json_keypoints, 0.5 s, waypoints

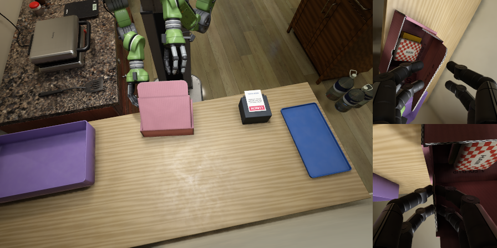R 536 -105 136, 80 -1 -60, 2 100 2, 0, tips 19 -7 145, 18 5 146, -18 7 146, -18 -5 146. L 464 62 256, 75 -2 -66, 60 43 67, 36, tips 19 26 147, 18 -26 147, -18 -26 146, -18 26 147. Base. Camera 1013 109 897, -43 -2 -90, 4 100 -4
{"right": {"points": [440.6, -104.1, 208.2, 536.1, -114.7, 135.7, 536.6, -94.8, 136.1], "thumb": [18.8, -6.7, 145.4], "index": [18.4, 5.0, 145.7], "middle": [-18.4, 6.8, 146.2], "ring": [-18.4, -5.1, 145.5]}, "left": {"points": [374.4, 64.0, 335.3, 480.9, 73.8, 274.2, 447.3, 49.7, 237.0], "thumb": [18.6, 25.7, 146.9], "index": [18.4, -26.0, 146.5], "middle": [-18.4, -26.1, 146.5], "ring": [-18.4, 26.2, 146.6]}, "base": [0.0, 0.0, 0.000]}

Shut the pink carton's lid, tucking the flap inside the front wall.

{"right": {"points": [441.3, -104.1, 207.4, 536.9, -114.8, 135.0, 537.4, -94.8, 135.4], "thumb": [18.7, 24.4, 123.0], "index": [18.4, -37.1, 111.7], "middle": [-18.4, -38.3, 108.3], "ring": [-18.4, 36.0, 111.4]}, "left": {"points": [390.0, 28.1, 341.4, 496.6, 27.3, 279.6, 458.3, 27.3, 238.9], "thumb": [18.6, 26.2, 146.4], "index": [18.4, -25.8, 146.6], "middle": [-18.4, -25.7, 146.1], "ring": [-18.4, 26.2, 146.0]}}
